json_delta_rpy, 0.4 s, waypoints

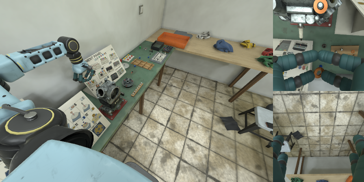R 419 -340 1138, 34 0 -94, 0 100 0, 112, tips 19 -66 131, 19 66 131, -19 66 131, -19 -66 131. L 357 545 1033, 0 -6 -100, -100 -6 0, 0, tips 19 6 109, 19 -7 109, -19 -13 108, -19 12 109. Base. Head 31 49. Camera 119 41 1466, 56 34 -75, 52 -85 0

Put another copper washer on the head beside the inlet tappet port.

{"right": {"position": {"x": -0.1, "y": 0.1, "z": 0.0}, "thumb": {"thumb_x": 0.0, "thumb_y": 0.2, "thumb_z": 0.1}, "index": {"index_x": 0.0, "index_y": -0.3, "index_z": 0.1}, "middle": {"middle_x": 0.0, "middle_y": -0.3, "middle_z": 0.1}, "ring": {"ring_x": 0.0, "ring_y": 0.3, "ring_z": 0.1}}, "left": {"position": {"x": 42.2, "y": -57.6, "z": 20.5}, "rotation": {"roll": 0.1, "pitch": -0.4, "yaw": -13.5}, "thumb": {"thumb_x": 0.0, "thumb_y": -0.9, "thumb_z": -1.1}, "index": {"index_x": 0.0, "index_y": 1.4, "index_z": -0.8}, "middle": {"middle_x": 0.0, "middle_y": 1.1, "middle_z": -0.3}, "ring": {"ring_x": 0.0, "ring_y": -1.3, "ring_z": -1.3}}}
